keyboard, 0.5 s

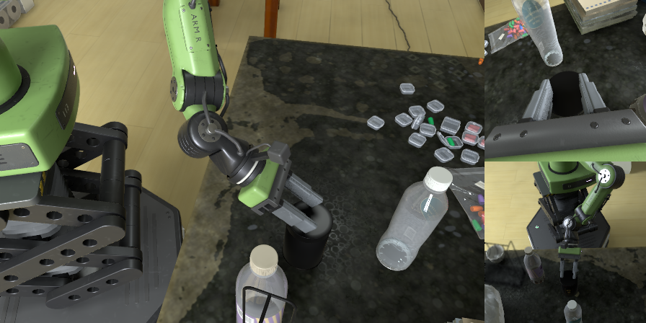R 113 550 375, 78 57 -25, -30 0 -95, 44. Camera 686, 0 75 66, 100 0 0

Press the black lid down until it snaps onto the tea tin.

> a3 f19 w1
